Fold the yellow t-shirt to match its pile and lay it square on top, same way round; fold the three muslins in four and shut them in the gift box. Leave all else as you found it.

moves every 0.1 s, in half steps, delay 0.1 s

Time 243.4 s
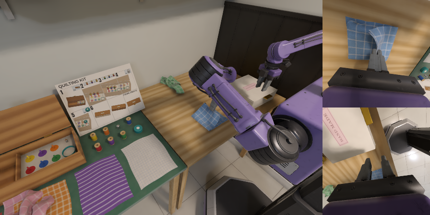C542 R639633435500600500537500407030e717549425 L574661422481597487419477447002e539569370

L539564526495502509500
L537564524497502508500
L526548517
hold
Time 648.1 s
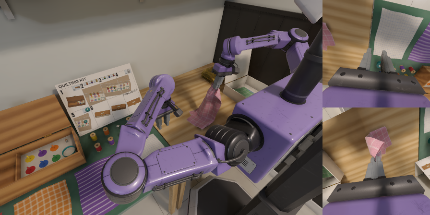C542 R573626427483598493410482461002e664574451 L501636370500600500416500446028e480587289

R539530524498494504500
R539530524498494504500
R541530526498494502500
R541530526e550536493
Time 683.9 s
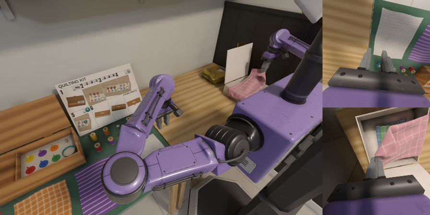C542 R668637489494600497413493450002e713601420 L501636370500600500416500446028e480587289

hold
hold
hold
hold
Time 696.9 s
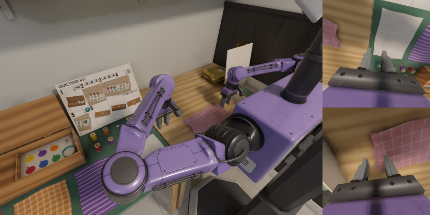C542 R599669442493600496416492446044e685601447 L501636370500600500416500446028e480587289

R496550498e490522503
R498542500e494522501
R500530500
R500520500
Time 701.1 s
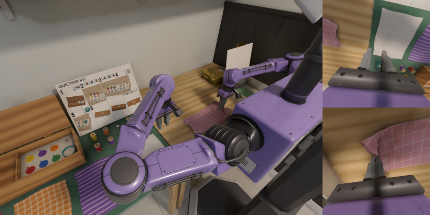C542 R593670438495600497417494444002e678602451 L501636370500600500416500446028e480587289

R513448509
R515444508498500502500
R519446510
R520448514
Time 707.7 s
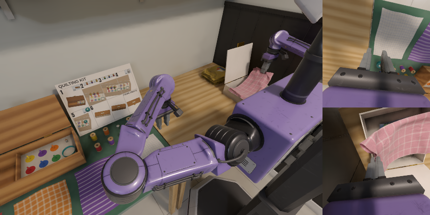C542 R670639490497600498414497450002e713597420 L501636370500600500416500446028e480587289

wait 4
R504494502
R506488503
R509482505502500498500
R509480505
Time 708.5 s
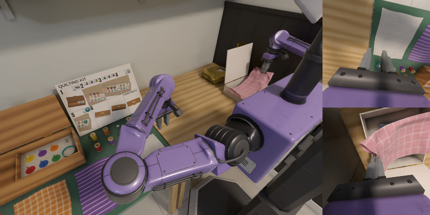C542 R670638491497600498414496450002e713597420 L501636370500600500416500446028e480587289

R507480505502500496500
R504482504
R502486502
hold
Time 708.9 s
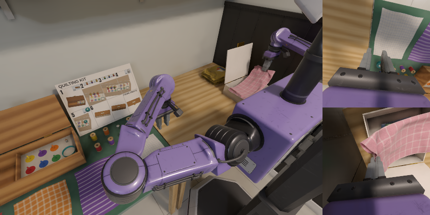C542 R671635491498600499414498450002e713597421 L501636370500600500416500446028e480587289

hold
hold
hold
hold
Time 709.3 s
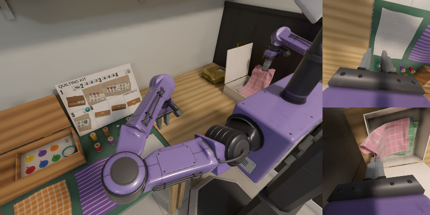C542 R671634491499600499413498450002e713597421 L501636370500600500416500446028e480587289

hold
hold
hold
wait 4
R504516500
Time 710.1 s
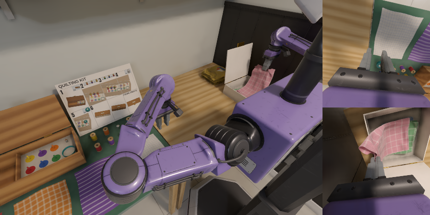C542 R671634491499600499413498450002e713597421 L501636370500600500416500446028e480587289

R508532499502498498500
R508544497
R506546495504496498500
R497540490504496496500
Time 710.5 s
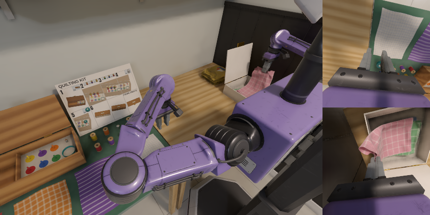C542 R672639491499600500414499449002e713597420 L501636370500600500416500446028e480587289

R488536485504496496500
R482530482503498494500
R478528480503498494500
R476524480503498494500
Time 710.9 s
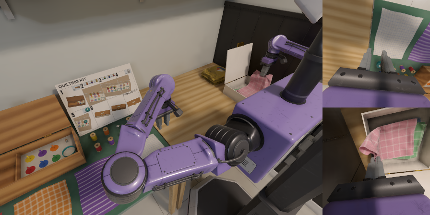C542 R671645489502600502415503448002e714598418 L501636370500600500416500446028e480587289

R476520478503498494500
R474518479505498493500
R474516479505498493500
R472516479505498493500
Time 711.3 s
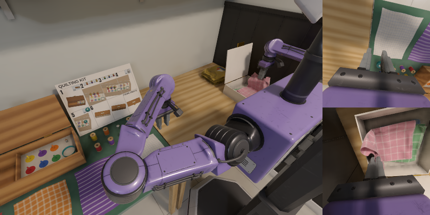C542 R667648486506600504416507447002e715598418 L501636370500600500416500446028e480587289

R474514479503498494500
R474516481503498494500
R474516481505498491500
R474518481505498491500
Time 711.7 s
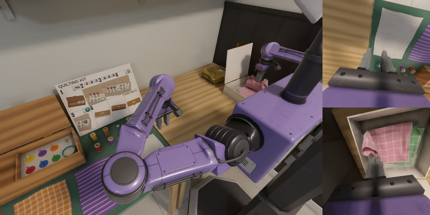C542 R663650483509599506416511446002e715598418 L501636370500600500416500446028e480587289

R474518481505500491500
R474518481505500493500
R474520483505500493500
R474520481505500493500
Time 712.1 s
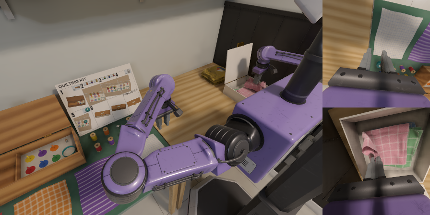C542 R658653480514599509417517446002e714598419 L501636370500600500416500446028e480587289

R476522480503500492500
R476522480503500494500
R476524482503498494500
R474524483505498493500
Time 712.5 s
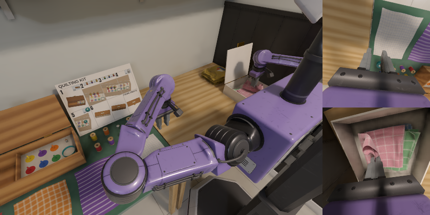C542 R655657477518598511418521447002e713598421 L501636370500600500416500446028e480587289

R474526483505496493500
R474526481505498493500
R474526483503498494500
R474526483503500494500
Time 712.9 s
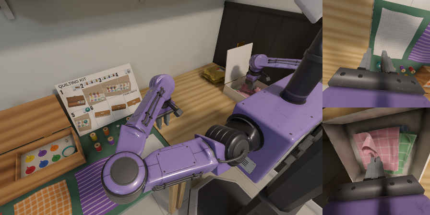C542 R650661474521597514420526446002e711598424 L501636370500600500416500446028e480587289

R476526484503500494500
R483520488
hold
R496504496
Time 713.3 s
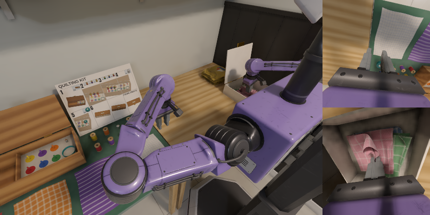C542 R647665472524596516421529447002e709598427 L501636370500600500416500446028e480587289

hold
hold
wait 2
R493506495504500498500
R487512491505500493500
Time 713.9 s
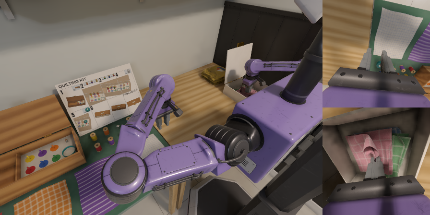C542 R647665472524596516421529447002e708598428 L501636370500600500416500446028e480587289

R478518486507502491500
R476518484507504489500
R476518486507504489500
R483514488507504489500
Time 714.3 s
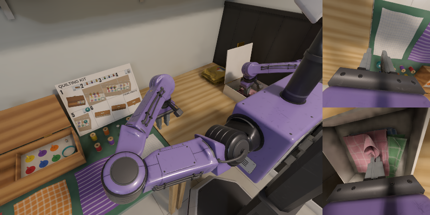C542 R644667470529594519421535449002e706598431 L501636370500600500416500446028e480587289

R487510491
hold
hold
R500500500500502500500
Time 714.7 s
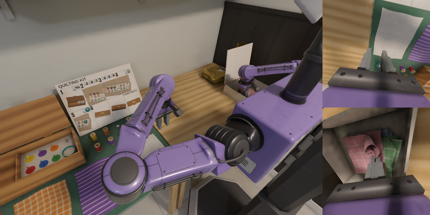C542 R642669468533592521422539451002e702599435 L501636370500600500416500446028e480587289

hold
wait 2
R500500500500500500526
hold
hold
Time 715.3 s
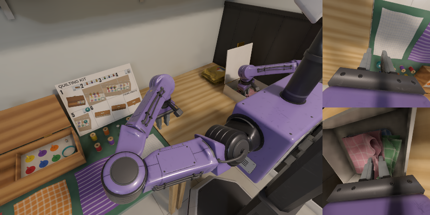C542 R642669468533592521422539451028e702599435 L501636370500600500416500446028e480587289

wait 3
R498494498
R493482495
R489464491498500502500
R483442488495500507500
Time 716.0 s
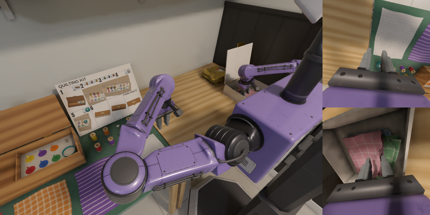C542 R641668468533592521422539451028e702599435 L501636370500600500416500446028e480587289

R478424486490500515500
R476408484484500524500
R481416488485500526500
R489442491488500519500
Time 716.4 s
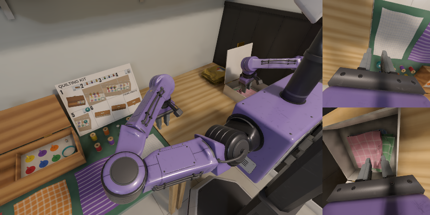C542 R638656466525596516419530449028e704597433 L501636370500600500416500446028e480587289

hold
hold
hold
hold
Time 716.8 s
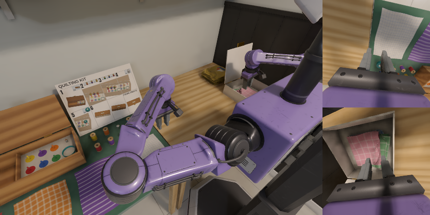C542 R637651465519597512417522448028e706596431 L501636370500600500416500446028e480587289

R512504517498500502472
R524510536497502506500
R532518551495504509500
R534524557493504511500
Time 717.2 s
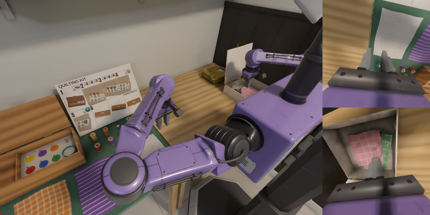C542 R639652469517598510416520449000e707597429 L501636370500600500416500446028e480587289

R534530559493502511500
R532536559495500511500
R530546559497500508500
R526550558497500508500
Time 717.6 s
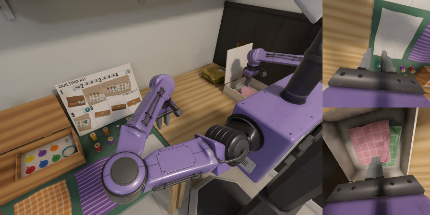C542 R644656477512599507415514449000e708597428 L501636370500600500416500446028e480587289

R519540542
hold
hold
hold
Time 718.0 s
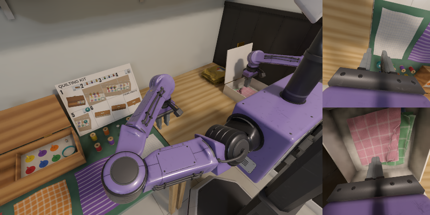C542 R647662484509599505415510449000e707597429 L501636370500600500416500446028e480587289

hold
hold
R496518502
R492536503
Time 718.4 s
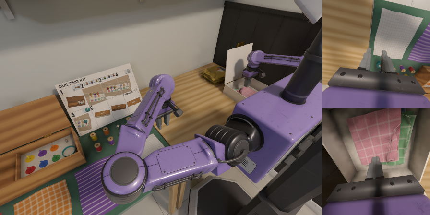C542 R647662484509599506415510449000e707597429 L501636370500600500416500446028e480587289

R486548499
R481546496
R475534491
R470522487
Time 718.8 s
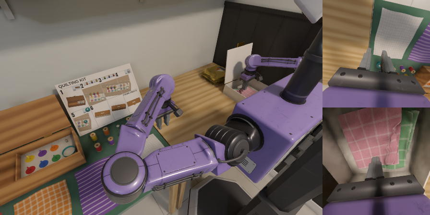C542 R644670484509599505415511449000e705598431 L501636370500600500416500446028e480587289

R466512486
R464506484
R464504484
R464502484
